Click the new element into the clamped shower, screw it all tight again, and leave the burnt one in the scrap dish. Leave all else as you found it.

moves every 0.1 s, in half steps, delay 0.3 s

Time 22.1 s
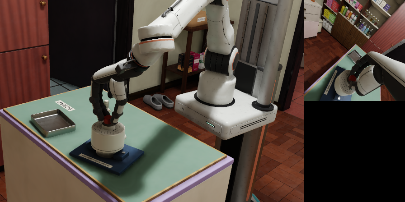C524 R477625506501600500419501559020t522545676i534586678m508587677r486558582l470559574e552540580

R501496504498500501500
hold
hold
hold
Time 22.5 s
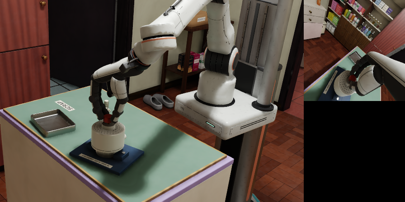C524 R477624506500600500417500556020t522546676i534586678m508588677r486560580l469559572e553538582

R507482508500506500500t501525492m500490496r499501499
R522468517500516500500t501522493i498490496m500491496
R549474536500524500500t500520494i498491497m500492497
R573494553500528500500t500519494
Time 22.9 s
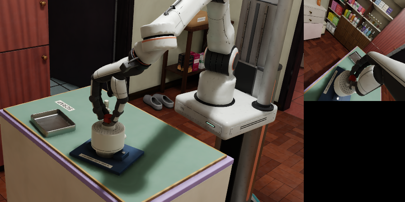C524 R477624506500600500417500556020t522546676i534586678m508588677r486560580l469559572e554538582

R581518558500530500500t500518495i499491498m500493498r500501500
R576540556502530499500t500517495i499492497
R565566549503532497500t500516495
R556582542503532497500t501515496
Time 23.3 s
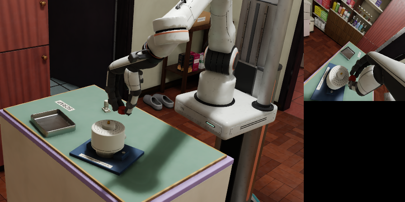C524 R489620514499600499429500570021t521545676i533587678m509588678r485561579l469559572e558535586

R546590535501530497500
R541590531501530497500
R529578523501524497500
R517560515501518497500i499493498m500493497
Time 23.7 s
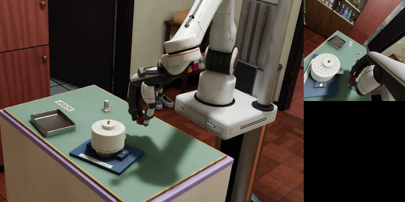C524 R503635524499600499447500585021t521545676i534586678m509589678r486561579l469559572e561533588

R508540510500512500500
R502522506500508500500t501515496
R499508503i498493498
hold
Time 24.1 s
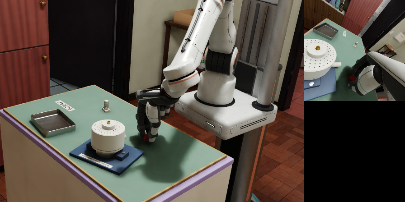C524 R508650528500600500461500592021t521545676i534586677m509589678r486561579l469559572e559536583

hold
Rt501507498i500496499m500496499
R501498502t501500500i501500500m500499500
R501496502t500499500i500501500m500501500
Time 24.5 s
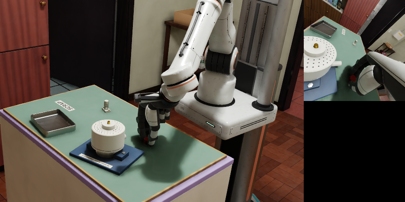C524 R508653528500600500465500594021t521545676i534587678m509589678r486561579l469559572e558537581

R499490503t500499500i500502500m500502500
R499474503t499499500i500502500m500503500
R501458502500502500500t500498500i500503500m500503500
R501442502t500492500i500508500m500508500r500497504l501498504
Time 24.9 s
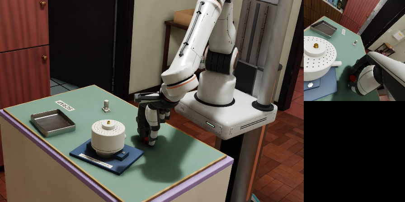C524 R508653528500600500465500594024t521543677i534588678m509590678r486561579l469559572e558537581

R499430503500502500500t500487500i500513500m500512499r500496505l500498504
R493424499t500483500i500517500m500515499r500498509l501497508
R486422493500502500500t500483500i499518500m500516500r500499506l500499505
R477424486500504500500t500482500i499518500m500517500l501500505
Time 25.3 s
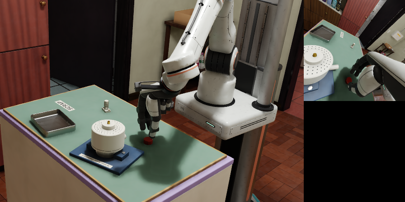C524 R508645528500600500465500594032t521540677i534592678m509594678r486560580l469559573e559535584

R466430479t500482500i500517500m500517500r500500503l501500502
R453448469500502500500t501482500i500517500m500517500r500500503l501500502
R441470461500502500500t501487500i500513500m500513500r500500503l500500502
R431486457500502500500r500500503l500500502
